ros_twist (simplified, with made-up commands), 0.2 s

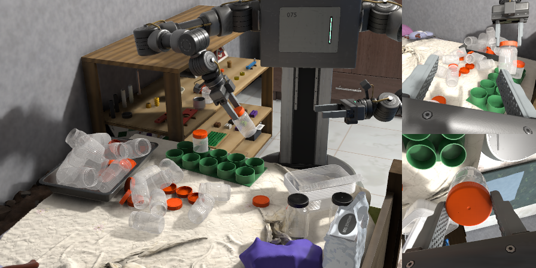R 410 -233 231, -13 49 -86, -99 3 16, 54. L 468 54 268, 26 -97 0, -95 -25 -17, 76. Base. Camera 1983 2 923, -88 -20 -44, -20 98 -5

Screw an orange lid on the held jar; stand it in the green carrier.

right_twist: {linear: {x: -0.067, y: -0.104, z: -0.019}, angular: {x: -0.68, y: -0.17, z: 0.02}}
right_gripper: {position: 0.045}
left_twist: {linear: {x: 0.000, y: 0.000, z: 0.000}, angular: {x: -0.51, y: 1.89, z: 0.00}}
left_gripper: {position: 0.076}
cmd_vel: {linear: {x: 0.000, y: 0.000}, angular: {z: 0.00}}
